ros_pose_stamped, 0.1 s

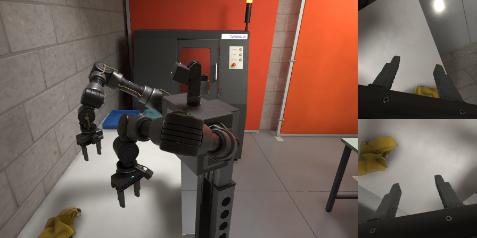R 504 -163 330, -1 0 -100, -91 -41 0, 60. L 443 206 329, 0 0 -100, 92 40 0, 59. Base. Camera 625 894 934, -45 -81 -39, -88 48 1
right_pose: {position: {x: 0.5037, y: -0.1631, z: 0.3304}, orientation: {x: 0.840, y: -0.543, z: -0.003, w: 0.000}}
right_gripper: {position: 0.0595}
left_pose: {position: {x: 0.4428, y: 0.2058, z: 0.3293}, orientation: {x: 0.547, y: 0.837, z: -0.001, w: 0.002}}
left_gripper: {position: 0.0595}
base: {forward: 0.0000, left: 0.0000, turn_left: 0.000}

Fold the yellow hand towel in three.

right_pose: {position: {x: 0.5024, y: -0.1629, z: 0.3310}, orientation: {x: 0.840, y: -0.543, z: -0.002, w: 0.000}}
left_pose: {position: {x: 0.4415, y: 0.2060, z: 0.3298}, orientation: {x: 0.547, y: 0.837, z: 0.000, w: 0.003}}
base: {forward: 0.0219, left: -0.0011, turn_left: -0.108}
